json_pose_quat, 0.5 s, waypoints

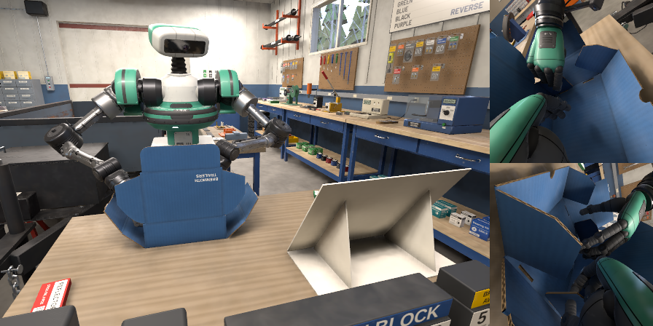R 507 -118 837, 55 5 -84, 4 100 8, 0, tips 18 37 106, 19 51 108, 7 46 61, -11 43 56, -22 42 51. L 460 26 854, 0 -1 -100, -30 96 -1, 96, tips 12 9 123, 21 -106 124, 3 -101 127, -12 -107 122, -28 -103 103. Base. Camera 1259 -1 1252, -93 22 -29, 23 97 0
{"right": {"position": [0.507, -0.118, 0.837], "rotation": [0.284, 0.032, 0.958, 0.034], "gripper": 0.000, "thumb": [0.018, 0.037, 0.106], "index": [0.019, 0.051, 0.108], "middle": [0.007, 0.046, 0.061], "ring": [-0.011, 0.043, 0.056], "little": [-0.022, 0.042, 0.051]}, "left": {"position": [0.460, 0.026, 0.854], "rotation": [0.001, 0.149, -0.989, 0.005], "gripper": 0.096, "thumb": [0.012, 0.009, 0.123], "index": [0.021, -0.106, 0.124], "middle": [0.003, -0.101, 0.127], "ring": [-0.012, -0.107, 0.122], "little": [-0.028, -0.103, 0.103]}, "base": [0.000, 0.000, 0.000]}

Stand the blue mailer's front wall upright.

{"right": {"position": [0.506, -0.118, 0.832], "rotation": [0.281, 0.032, 0.959, 0.034], "thumb": [0.022, 0.051, 0.098], "index": [0.022, 0.042, 0.102], "middle": [0.007, 0.045, 0.062], "ring": [-0.010, 0.043, 0.056]}, "left": {"position": [0.435, 0.018, 0.895], "rotation": [-0.012, 0.272, -0.962, 0.020], "thumb": [0.015, 0.012, 0.123], "middle": [0.004, -0.107, 0.125], "ring": [-0.013, -0.107, 0.122], "little": [-0.028, -0.104, 0.102]}}
